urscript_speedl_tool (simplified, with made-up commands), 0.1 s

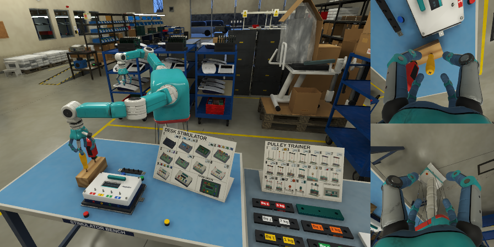R -536 478 1739, 1 100 0, 99 -1 15, 72, tips 0 -43 123, 43 0 123, 0 43 123, -43 0 123. L -526 570 858, -1 100 0, 22 1 -98, 57, tips 0 35 123, 36 0 123, 0 -36 123, -36 0 124. Base. Camera 800, -1 45 89, 100 2 0

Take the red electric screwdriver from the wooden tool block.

right: speedl(in_tool([0.000, 0.000, 0.000, 0.00, 0.00, 0.00]), a=5)
right: rq_move(110)
right: set_thumb([0.000, 0.000, 0.000])
right: set_index([0.000, 0.000, 0.000])
right: set_middle([0.000, 0.000, 0.000])
right: set_ring([0.000, 0.000, 0.000])
left: speedl(in_tool([-0.027, -0.253, -0.051, 0.06, 0.01, 1.06]), a=5)
left: rq_move(138)
left: set_thumb([0.000, 0.000, 0.000])
left: set_index([0.000, 0.000, 0.000])
left: set_middle([0.000, 0.000, 0.000])
left: set_ring([0.000, 0.000, 0.000])
set_base([0.000, 0.000, 0.00])
